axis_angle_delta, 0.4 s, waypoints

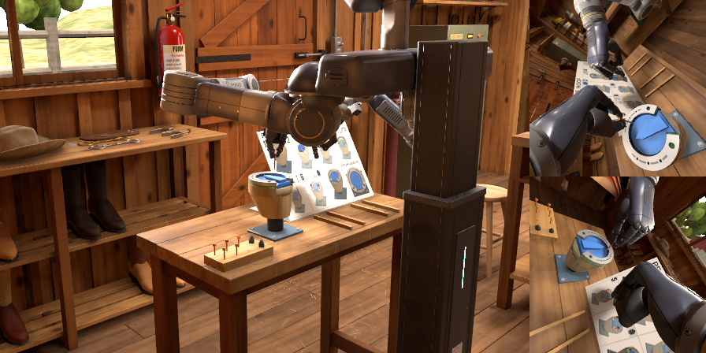R 405 -166 1012, 14 0 -99, 71 70 10, 0, tips 21 44 80, 18 48 125, 7 44 74, -10 40 66, -22 39 60. L 452 -33 1029, 14 -7 -99, 3 100 -6, 0, tips 15 -38 125, 16 -56 126, 6 -45 65, -10 -42 58, -22 -41 53. Base. Camera -748 1137 1394, 71 -66 -25, -69 -73 -1

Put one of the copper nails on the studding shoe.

right position: -0.1 0.1 0.0; thumb: 0.0 0.0 0.0; index: 0.0 0.0 0.0; middle: 0.0 0.0 0.0; ring: 0.0 0.0 0.0; little: 0.0 0.0 0.0
left position: 0.3 -0.2 -0.3; rotation: -0.56 -0.75 0.35 0.4; thumb: 0.1 -0.8 -0.2; index: 0.1 0.8 -0.2; middle: 0.0 0.0 0.0; ring: 0.0 0.0 0.0; little: 0.1 0.1 0.1
base: 0.0 0.0 0.0
